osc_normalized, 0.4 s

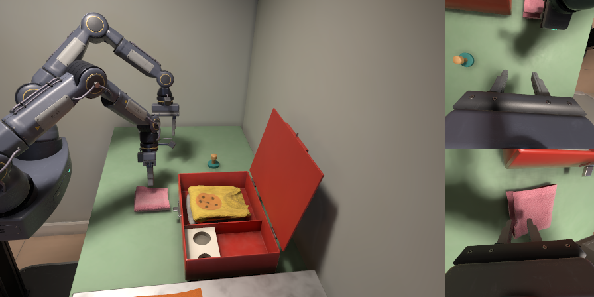R 455 83 61, 1 -33 -94, 1 -94 33, 31. L 518 277 168, 0 -28 -96, -100 0 0, 51. Base. Camera 510 -936 815, 18 84 -51, 98 -17 7

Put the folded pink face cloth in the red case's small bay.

[-0.037, -0.028, 0.182, 0.193, 0.028, 0.286, 0.34, 0.000, 0.000, 0.000, 0.000, 0.000, 0.000, 0.08, 0.000, 0.000, 0.000]
